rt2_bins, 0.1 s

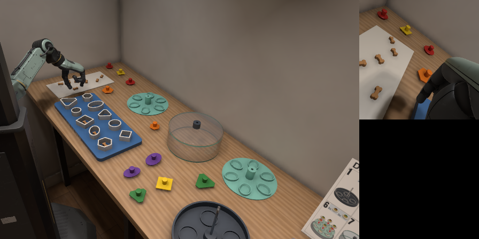R 427 -270 78, -1 -1 -100, 33 -94 1, 24, tips 20 26 148, 20 86 150, 8 52 89, -13 48 80. Base. Camera -919 -326 812, 75 -31 -58, -31 -95 10

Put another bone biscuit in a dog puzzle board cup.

0 140 129 125 128 129 141 203 128 128 128 128 128 128 128 128 128 128 128 128 128 128 128
